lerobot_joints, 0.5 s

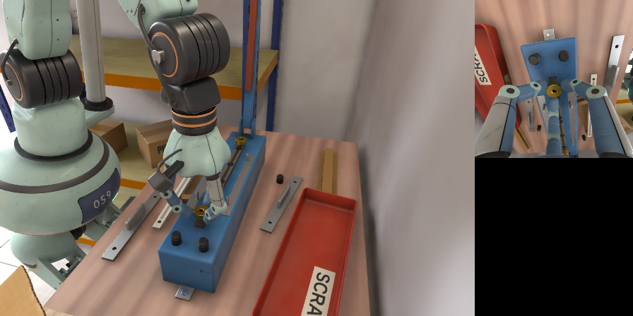R joints 20 12 112 5 47 -169, 388 -141 106, 0 0 -100, -83 56 0, 27, tips 0 -21 146, 19 11 147, -19 11 147. Torso joints 208. Base. Camera 570 -490 453, -28 79 -54, 94 33 1
{"j1.pos": 19.8, "j2.pos": 11.5, "j3.pos": 112.2, "j4.pos": 5.1, "j5.pos": 46.8, "j6.pos": -169.0, "grip.pos": 19, "thumb_x.pos": 0.0, "thumb_y.pos": -21.0, "thumb_z.pos": 146.2, "index_x.pos": 18.7, "index_y.pos": 10.9, "index_z.pos": 146.6, "middle_x.pos": -19.0, "middle_y.pos": 10.8, "middle_z.pos": 146.6, "t1.pos": 207.7, "forward.pos": 0.0, "left.pos": 0.0, "turn_left.pos": 0.0}

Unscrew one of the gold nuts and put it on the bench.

{"j1.pos": 19.7, "j2.pos": 11.4, "j3.pos": 112.3, "j4.pos": 5.1, "j5.pos": 46.6, "j6.pos": -130.2, "grip.pos": 21, "thumb_x.pos": 0.0, "thumb_y.pos": -22.6, "thumb_z.pos": 146.2, "index_x.pos": 19.5, "index_y.pos": 11.7, "index_z.pos": 146.6, "middle_x.pos": -20.0, "middle_y.pos": 11.2, "middle_z.pos": 146.7, "t1.pos": 207.7, "forward.pos": 0.0, "left.pos": 0.0, "turn_left.pos": 0.0}
